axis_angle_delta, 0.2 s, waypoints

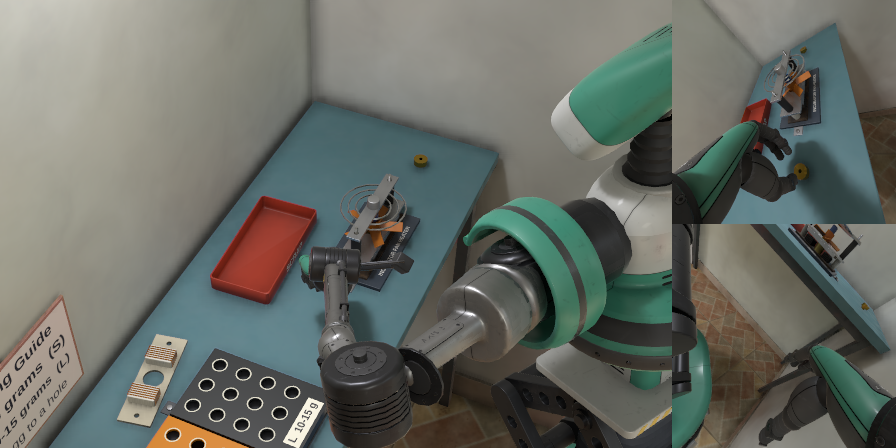R 262 -200 693, 0 0 -100, 70 71 0, 96, tips 15 -12 123, 21 106 124, 4 106 125, -12 107 122, -28 104 102. L 361 299 860, 1 0 -100, -88 48 -1, 27, tips 15 -26 124, 24 -68 125, 6 -68 126, -10 -41 64, -22 -40 58. Base. Camera -554 938 2123, 59 -41 -70, -57 -82 0

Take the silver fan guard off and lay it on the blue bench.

right position: 0.0 0.0 0.0; thumb: 0.0 0.0 0.0; middle: 0.0 0.0 0.0; ring: 0.0 0.0 0.0; little: 0.0 0.0 0.0
left position: 1.4 -0.8 4.2; rotation: -0.16 0.11 0.98 2.5; gripper: 2.6; thumb: 0.0 -0.1 0.0; index: 0.0 0.0 0.0; middle: 0.0 0.0 0.0; ring: 0.0 0.0 0.1; little: 0.0 0.0 0.2
base: 0.0 0.0 0.0
